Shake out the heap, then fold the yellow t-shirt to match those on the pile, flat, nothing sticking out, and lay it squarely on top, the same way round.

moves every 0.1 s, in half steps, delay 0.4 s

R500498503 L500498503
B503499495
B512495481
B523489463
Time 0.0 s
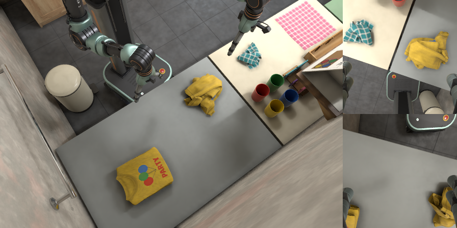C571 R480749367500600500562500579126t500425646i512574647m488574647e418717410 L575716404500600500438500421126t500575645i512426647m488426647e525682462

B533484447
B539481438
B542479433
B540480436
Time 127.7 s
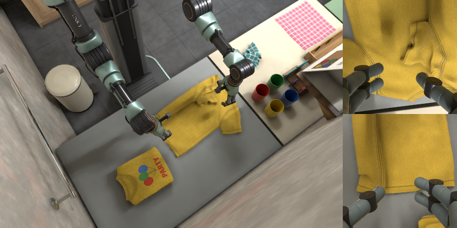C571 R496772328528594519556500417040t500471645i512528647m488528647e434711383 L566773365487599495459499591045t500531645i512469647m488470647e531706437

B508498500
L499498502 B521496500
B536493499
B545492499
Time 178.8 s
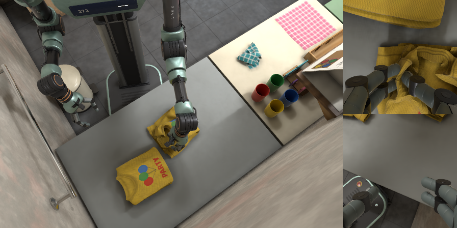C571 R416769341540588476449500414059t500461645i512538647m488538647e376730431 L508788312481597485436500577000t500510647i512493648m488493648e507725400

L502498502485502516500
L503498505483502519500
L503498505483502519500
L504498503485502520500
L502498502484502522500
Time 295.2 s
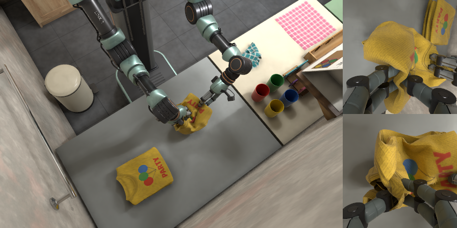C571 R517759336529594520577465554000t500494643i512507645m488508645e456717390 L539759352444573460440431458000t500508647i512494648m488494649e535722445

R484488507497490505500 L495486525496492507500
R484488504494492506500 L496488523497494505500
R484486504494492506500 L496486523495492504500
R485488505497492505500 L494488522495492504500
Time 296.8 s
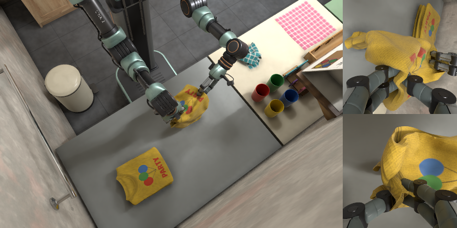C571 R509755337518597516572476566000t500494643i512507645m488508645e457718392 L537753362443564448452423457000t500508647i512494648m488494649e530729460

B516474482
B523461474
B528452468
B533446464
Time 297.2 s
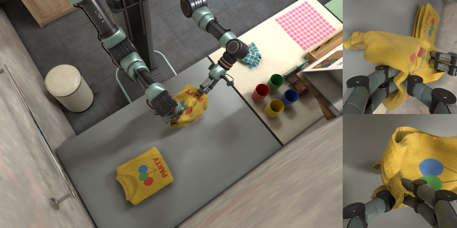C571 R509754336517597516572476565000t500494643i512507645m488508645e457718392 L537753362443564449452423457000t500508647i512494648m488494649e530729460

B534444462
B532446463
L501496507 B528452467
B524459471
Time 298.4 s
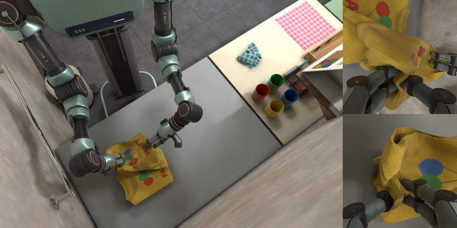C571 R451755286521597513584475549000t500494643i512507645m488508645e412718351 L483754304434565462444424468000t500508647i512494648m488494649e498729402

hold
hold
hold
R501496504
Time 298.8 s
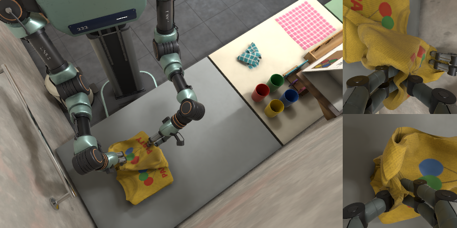C571 R452755287521597512584476549000t500494643i512507645m488508645e413718352 L485753306434564462444423468000t500508647i512494648m488494649e499729403

R499498502
hold
hold
hold
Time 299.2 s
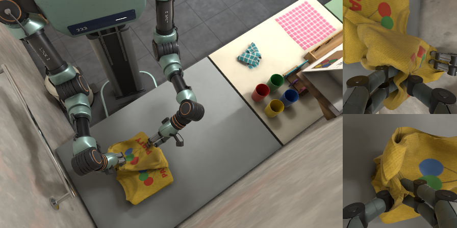C571 R452755287521597512584476549000t500494643i512507645m488508645e412718351 L484753305434564462444423468000t500508647i512494648m488494649e499729403

hold
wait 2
R500486500497502495500 L501488496498502499500
R501476498496504492500 L504478493498504499500
R501470496495504490500 L505472491496504499500
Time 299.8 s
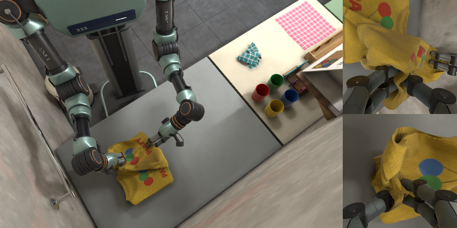C571 R452755286521597512584476549000t500494643i512507645m488508645e412718351 L484753305434564462444423468000t500508647i512494648m488494649e499729403

R503470497495504490500 L505472491496504499500
R504470495495504490500 L505472491497506497500
R503470497495504490500 L505472491499506497500
R504470495495506490500 L506474489498504499500
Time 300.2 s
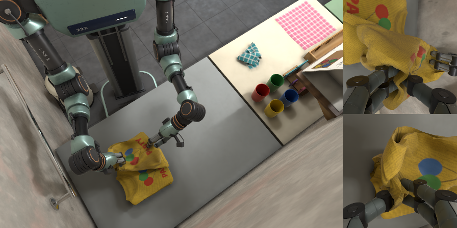C571 R452752286524596510584474548000t500494643i512507645m488508645e412718352 L485751304433564462443423470000t500508647i512494648m488494649e499728401

R503470497495506490500 L505474491496504499500
R503470497495504490500 L505474491496506499500
R503470497495504490500 L505474491496506499500
R503470497495504490500 L505472491496504499500
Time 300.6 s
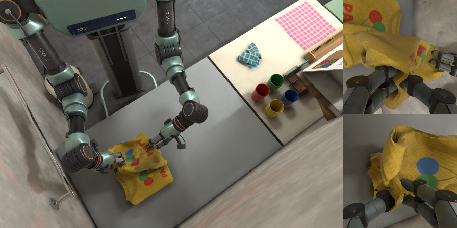C571 R453746285531595506583470547000t500494643i512507645m488508645e410719351 L486746302433564464441424473000t500508647i512494648m488494649e501727397

R503472497497504491500 L505474491498504499500
R501482498498502493500 L502482494
hold
hold
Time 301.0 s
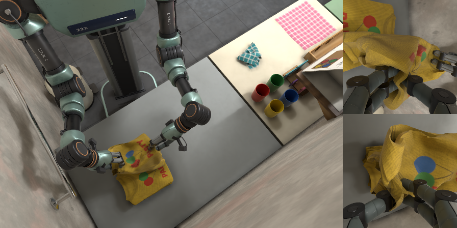C571 R454740283538592501583466545000t500494643i512507645m488508645e409719351 L487741299432564464440423477000t500508647i512494648m488494649e503725394

hold
hold
hold
R499498502
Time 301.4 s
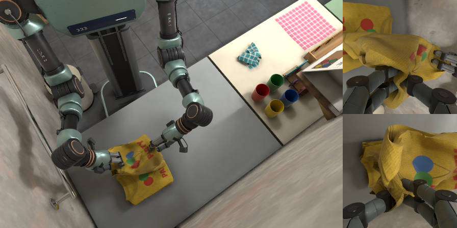C571 R455737282542591499582463544000t500494643i512507645m488508645e408719351 L488738298431564465439423478000t500508647i512494648m488494649e504724391

hold
B493501507
B480504520
L500496506498500499500 B463507536
B451510548
B445510554
B448510552
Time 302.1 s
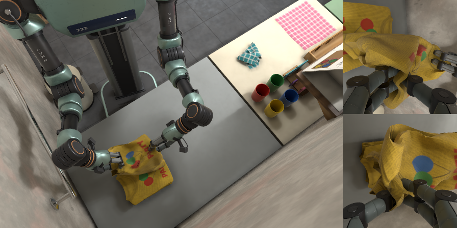C571 R455737283542591500582463544000t500494643i512507645m488508645e408719351 L488738299432564465440423478000t500508647i512494648m488494649e504724392

Rt500510495 B456508544
B472505529
hold
hold
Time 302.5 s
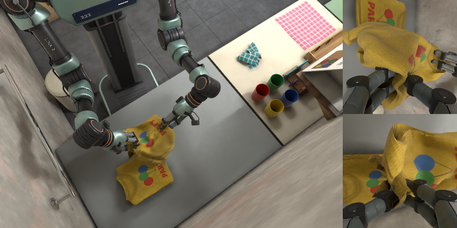C571 R470737305541591505575463554000t500494643i512507645m488508645e414720366 L500738325437564456442423472000t500508647i512494648m488494649e504724419

hold
hold
hold
hold
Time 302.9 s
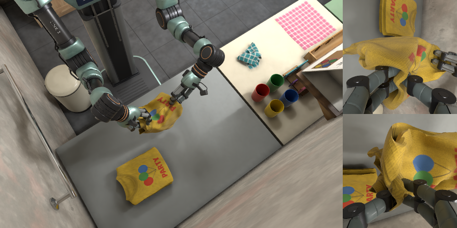C571 R479736323541591508570463561000t500494643i512507645m488508645e418719377 L507737345441564450445423467000t500508647i512494648m488494649e503724438

hold
hold
L499500497
hold
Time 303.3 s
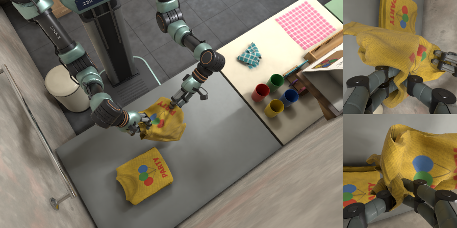C571 R478737320541591509570463561000t500494643i512507645m488508645e418719377 L507738342441564451445423466000t500508647i512494648m488494649e503724437

hold
hold
hold
hold
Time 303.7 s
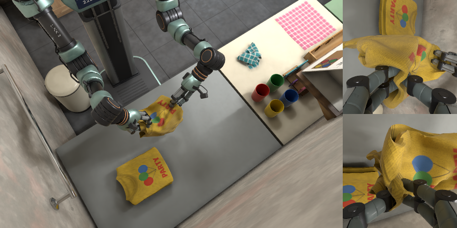C571 R479737320541591508570463561000t500494643i512507645m488508645e418719377 L508738343441564451445423466000t500508647i512494648m488494649e503724438

hold
hold
hold
hold
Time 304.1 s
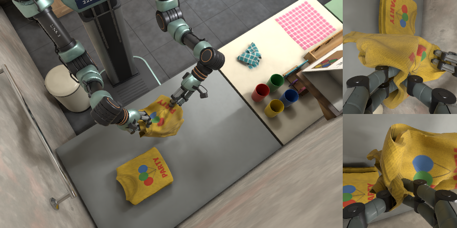C571 R478737321541591508570463561000t500494643i512507645m488508645e418719377 L507738343441564451445423466000t500508647i512494648m488494649e503724438

hold
hold
hold
hold
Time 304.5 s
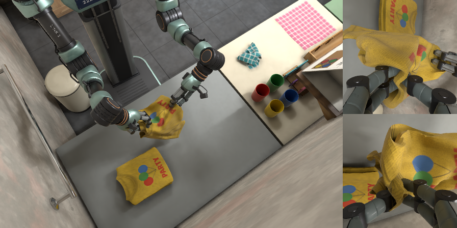C571 R478737320541591508570463561000t500494643i512507645m488508645e418719377 L507738343441564451445423466000t500508647i512494648m488494649e503724438

hold
hold
hold
hold
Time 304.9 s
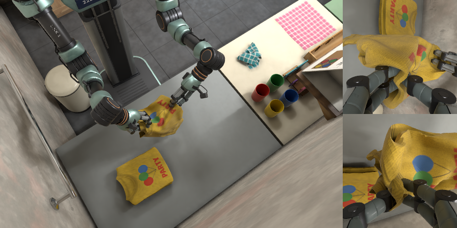C571 R478737320541591508570463561000t500494643i512507645m488508645e418719377 L507738343441564451445423466000t500508647i512494648m488494649e503724438

hold
hold
hold
hold
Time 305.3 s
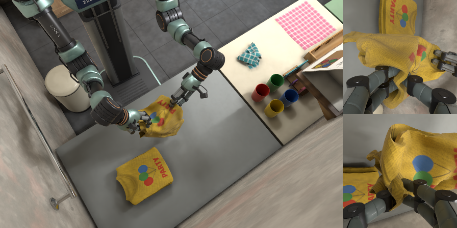C571 R478737320541591508570463561000t500494643i512507645m488508645e418719377 L507738343441564451445423466000t500508647i512494648m488494649e503724438

hold
hold
hold
hold
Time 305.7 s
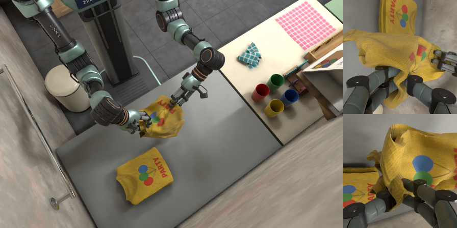C571 R478737320541591508570463561000t500494643i512507645m488508645e418719377 L507738343441564451445423466000t500508647i512494648m488494649e503724438

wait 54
B503507500
B508520500
B514535500
B517545500
B517545501
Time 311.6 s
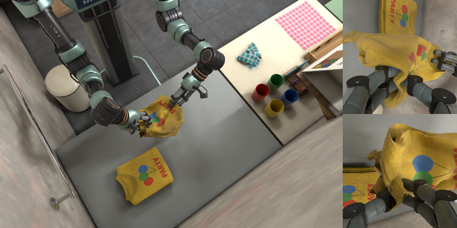C571 R478737320541591508570463561000t500494643i512507645m488508645e418719377 L507738343441564451445423466000t500508647i512494648m488494649e503724438

L507500504 B513535501
B506517500
hold
hold
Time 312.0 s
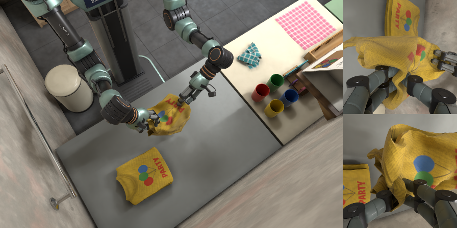C571 R490737322541591509570462561000t500494643i512507645m488508645e430719379 L519738345441564451445424466000t500508647i512494648m488494649e516724440

hold
hold
hold
hold
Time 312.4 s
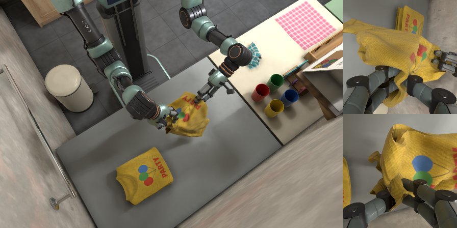C571 R503737325540591508571464561000t500494643i512507645m488508645e440719381 L532739348441563451446423466000t500508647i512494648m488494649e525724442

hold
hold
hold
hold
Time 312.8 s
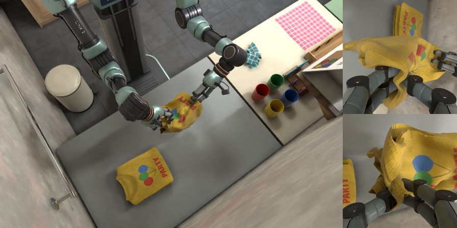C571 R500737324541591509570463561000t500494643i512507645m488508645e439719381 L529738347441564451445423466000t500508647i512494648m488494649e525724442

hold
hold
hold
hold
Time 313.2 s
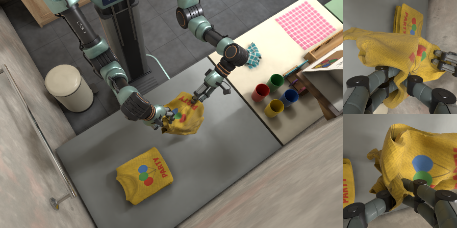C571 R500737324541591508570463561000t500494643i512507645m488508645e440719381 L529738347441564451445423466000t500508647i512494648m488494649e525724442

hold
hold
hold
hold
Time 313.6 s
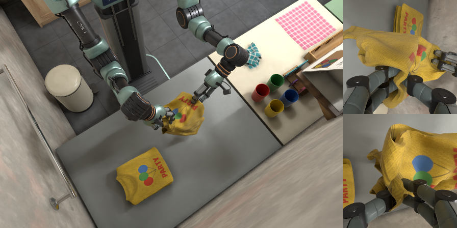C571 R501737324541591508570463561000t500494643i512507645m488508645e440719381 L529738347441564451445423466000t500508647i512494648m488494649e525724442

hold
R509504489 L513502487498502499500
R520510477498502499500 L523508472497502498500
R525514473498504499500 L530512464495502497500
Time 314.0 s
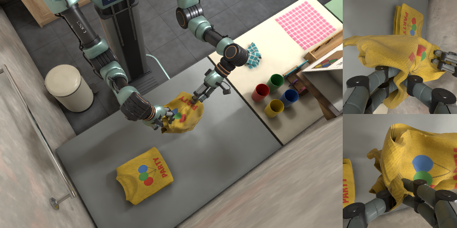C571 R500737324541591508570463561000t500494643i512507645m488508645e440719381 L529738347441564451445423466000t500508647i512494648m488494649e525724442

R523516476498504499500 L528514468495502497500
R518514481498504499500 L526514476496504495500
R514516488 L520514482
R510516494498504499500 L515514490496502495500
